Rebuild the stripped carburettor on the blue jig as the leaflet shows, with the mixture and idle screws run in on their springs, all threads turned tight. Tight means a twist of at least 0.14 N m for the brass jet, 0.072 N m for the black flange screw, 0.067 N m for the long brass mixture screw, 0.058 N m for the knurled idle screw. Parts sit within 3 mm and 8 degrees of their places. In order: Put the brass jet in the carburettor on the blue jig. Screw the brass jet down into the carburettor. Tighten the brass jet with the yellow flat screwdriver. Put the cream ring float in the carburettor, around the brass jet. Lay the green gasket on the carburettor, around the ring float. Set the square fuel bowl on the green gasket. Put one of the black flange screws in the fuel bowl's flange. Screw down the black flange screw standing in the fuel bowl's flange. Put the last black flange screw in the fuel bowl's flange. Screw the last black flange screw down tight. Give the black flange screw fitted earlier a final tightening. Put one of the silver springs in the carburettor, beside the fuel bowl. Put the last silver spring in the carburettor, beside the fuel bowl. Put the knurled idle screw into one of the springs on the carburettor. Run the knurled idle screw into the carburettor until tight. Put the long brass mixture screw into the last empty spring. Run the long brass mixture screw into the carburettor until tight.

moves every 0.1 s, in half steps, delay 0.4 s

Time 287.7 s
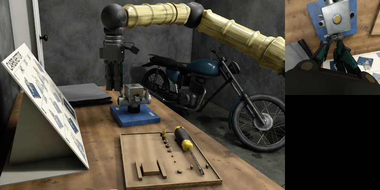C517 R474557470500600499483499401019e557494559

R497498513500574500500
R496498519500604500500
R501498520500602500506
R502498508500536500500
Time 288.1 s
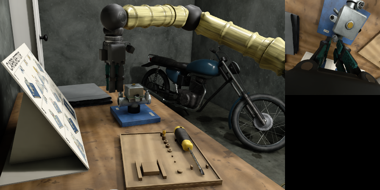C517 R475557467500600500547500412017e554497558

R500498490500450500500
R502500481502404500500
R503500479502394500500
R505500486500434500481
